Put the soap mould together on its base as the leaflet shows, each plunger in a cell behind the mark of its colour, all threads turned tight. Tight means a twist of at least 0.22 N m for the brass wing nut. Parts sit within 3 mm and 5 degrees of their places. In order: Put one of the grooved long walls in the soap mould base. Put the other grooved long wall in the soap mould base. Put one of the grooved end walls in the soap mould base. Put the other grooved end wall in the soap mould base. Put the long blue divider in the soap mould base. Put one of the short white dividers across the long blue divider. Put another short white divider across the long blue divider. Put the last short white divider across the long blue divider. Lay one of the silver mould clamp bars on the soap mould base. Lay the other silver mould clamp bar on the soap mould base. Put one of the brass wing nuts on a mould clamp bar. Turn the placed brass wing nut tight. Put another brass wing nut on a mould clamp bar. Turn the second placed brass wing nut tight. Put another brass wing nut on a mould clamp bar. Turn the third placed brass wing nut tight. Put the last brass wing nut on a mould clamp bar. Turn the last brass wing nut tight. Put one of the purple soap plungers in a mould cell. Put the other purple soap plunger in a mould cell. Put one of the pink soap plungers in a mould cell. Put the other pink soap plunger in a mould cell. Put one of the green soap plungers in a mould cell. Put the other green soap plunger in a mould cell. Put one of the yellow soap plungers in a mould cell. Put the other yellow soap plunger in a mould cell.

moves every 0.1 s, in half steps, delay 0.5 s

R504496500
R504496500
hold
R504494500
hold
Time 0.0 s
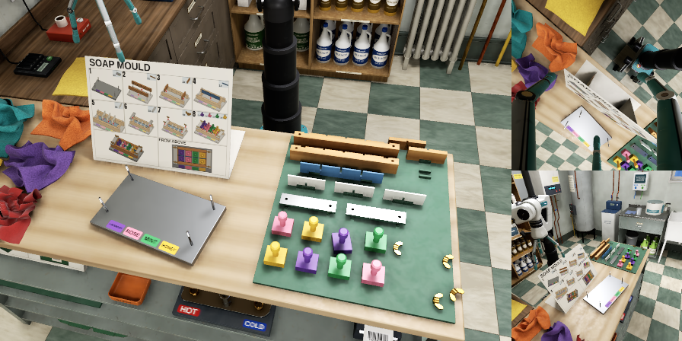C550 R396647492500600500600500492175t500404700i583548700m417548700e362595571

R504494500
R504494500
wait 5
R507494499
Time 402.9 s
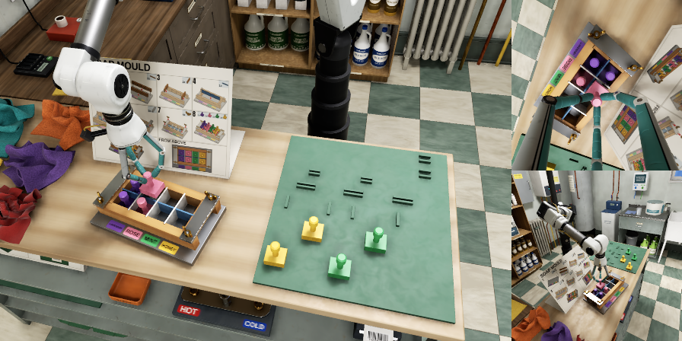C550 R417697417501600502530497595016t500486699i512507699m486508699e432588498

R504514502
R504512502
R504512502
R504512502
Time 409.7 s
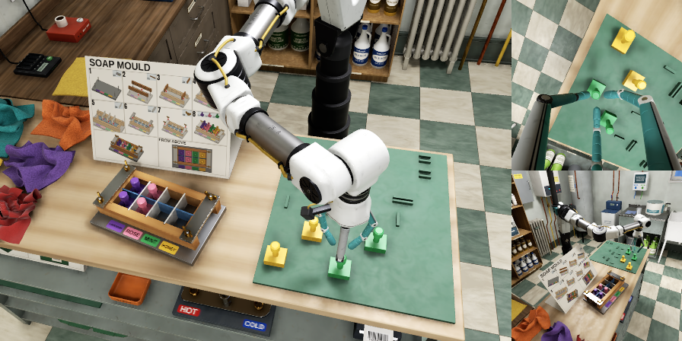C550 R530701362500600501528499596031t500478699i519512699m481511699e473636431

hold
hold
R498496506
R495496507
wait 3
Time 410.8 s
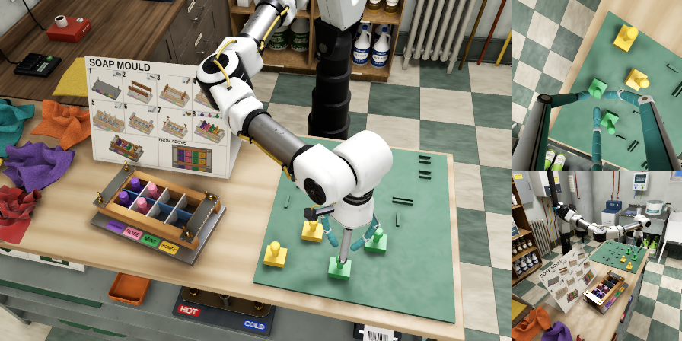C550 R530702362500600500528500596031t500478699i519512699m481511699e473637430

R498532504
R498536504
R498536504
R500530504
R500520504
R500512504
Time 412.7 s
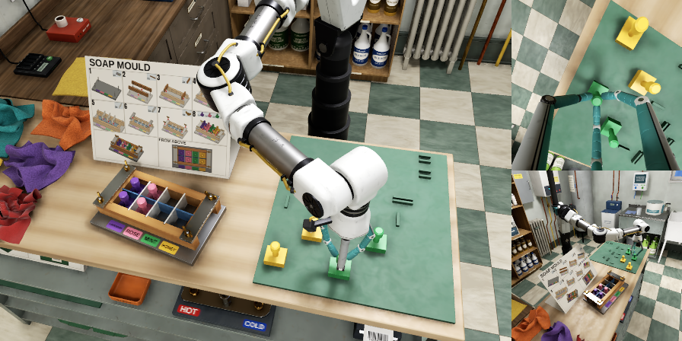C550 R530711362500600500528500596020t500483699i514508699m486508699e473639431

Rm526485488
hold
hold
R499488502
R501480503
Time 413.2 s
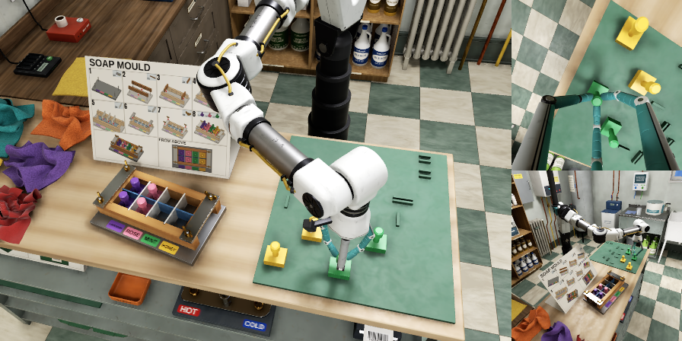C550 R530711362500600500528500596016t500486698i512507698m488507698e473639431

R501466503
R500452504
R500434504
R498422506
R493416506
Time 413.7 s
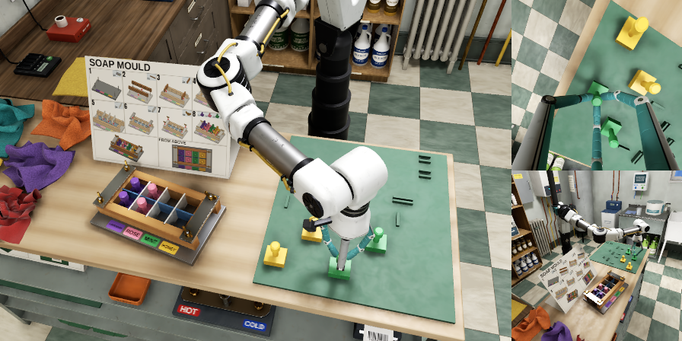C550 R530711362500600500528500596016t500486698i513507698m488507698e473639431

R483418510500502500500
R462428518
R436442527500504500500
R405460537500506500500
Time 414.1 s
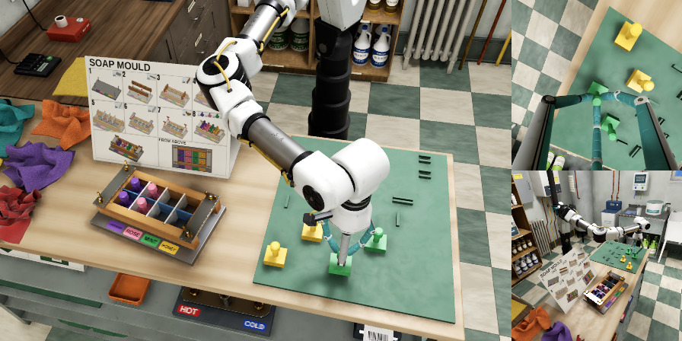C550 R530705362500600500528500596016t500486698i513507698m488507698e473637431

R380474546502506501500
R361486553503508499500
R353490556503508499500e409372594
R348492558501508498500e423376597
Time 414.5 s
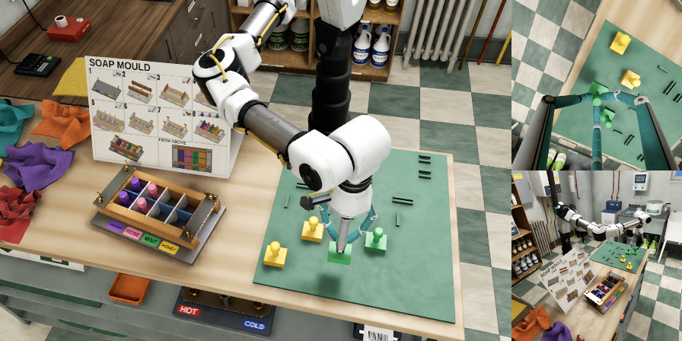C550 R528693363500600500529500596016t500486698i513507698m488507698e471633431

R348494558501508498500e435394598
R346496559501508498500t500519493i473486488m526484488
R343496560503508499500
R343496560502508501500
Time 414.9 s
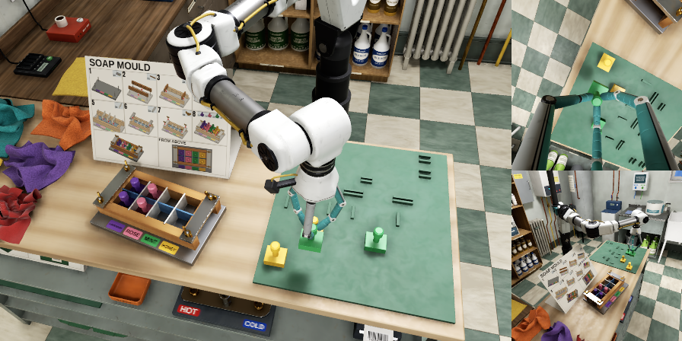C550 R511688369500600500532500595016t500486698i513507698m488507698e457620441

R344496559502508501500
R346498559500510500500
R346498559500510500500e469486572
R346498559500508500500
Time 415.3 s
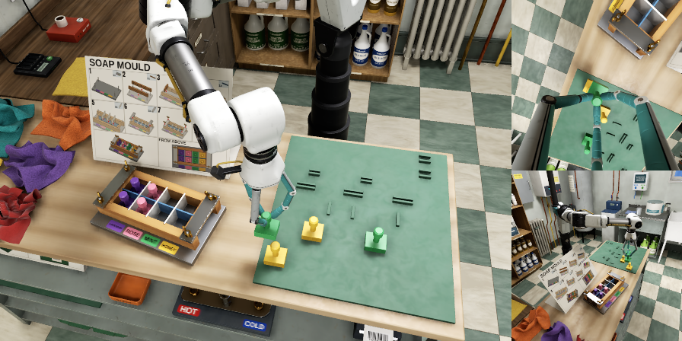C550 R487688377500600500535499594016t500486698i512507698m488507698e446601456

R348498558502508501500
R361506553502508501500
R377514547
R405522537
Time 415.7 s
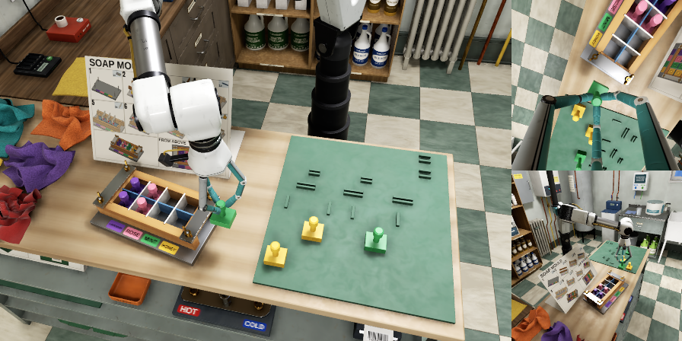C550 R462688386501600501540499592016t500486698i512507698m488507698e440591471

R431526529501504503500
R460528517i474485488
R481526509
R494520504500500500500
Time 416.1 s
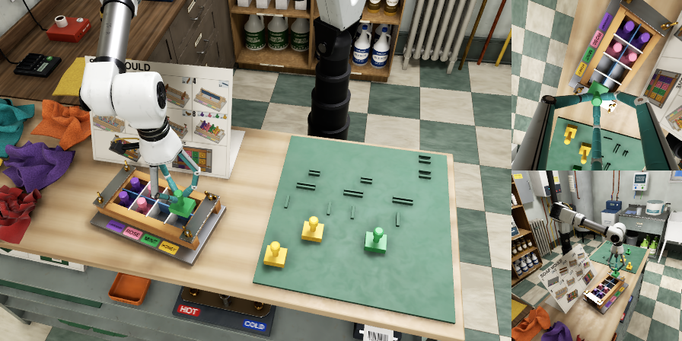C550 R438688395501600502544498590016t500486698i512507698m488507698e436590482

R501514503
R502508501
R504504502
hold
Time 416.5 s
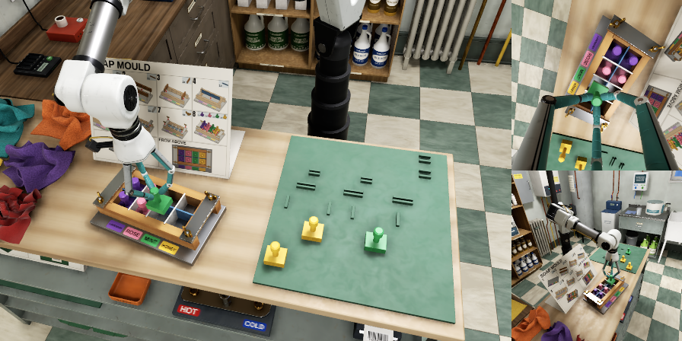C550 R425692400501600502546498589016t500486698i512507698m488507698e434591485

hold
hold
hold
hold
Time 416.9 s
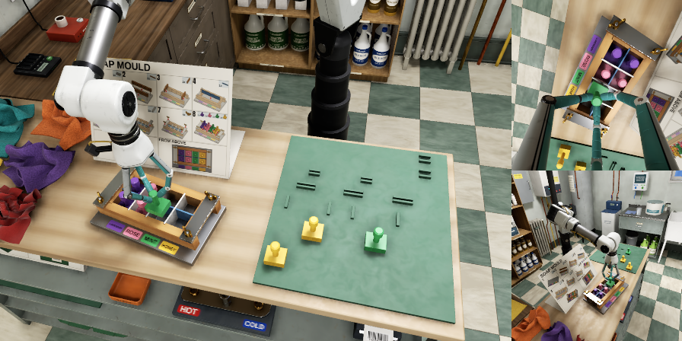C550 R424695401501600502546498589016t500486698i512507698m488507698e434592485

R504498500
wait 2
R504498500498500499500i474484488m527485487
R503500497
R503504497
R503508499
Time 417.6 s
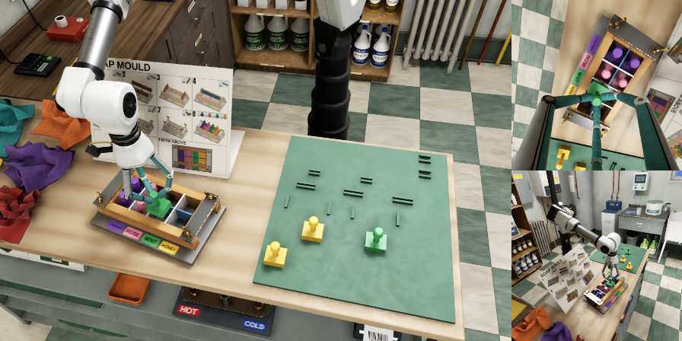C550 R424696401501600502546498589016t500486698i512507698m488507698e434592485

R502512501
R504512502
R504512502e497522492
R504512502
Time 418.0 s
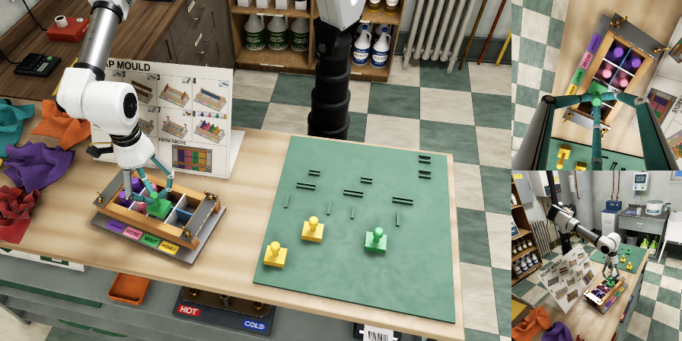C550 R424696400501600502546498589016t500486698i512507698m488507698e434593484

R502512501
R502514501
R504496502
hold
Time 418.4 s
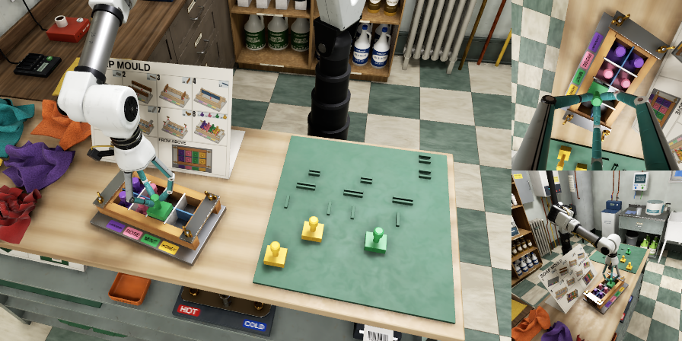C550 R424698400501600501546498589016t500486698i512507698m488507698e434594484

hold
hold
R502496501
hold
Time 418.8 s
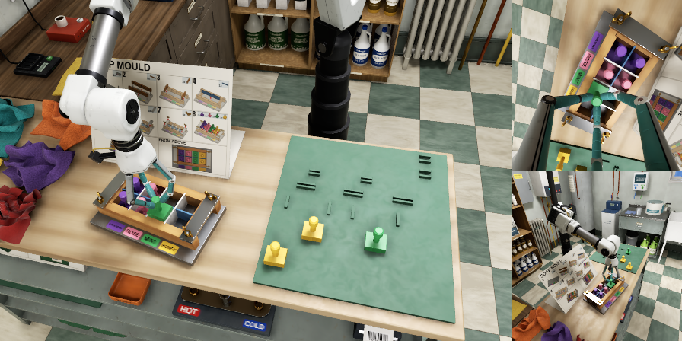C550 R424700400501600501546498589016t500486698i512507698m488507698e433595484

Rt500518494
R504496502
R504492502
R504488502
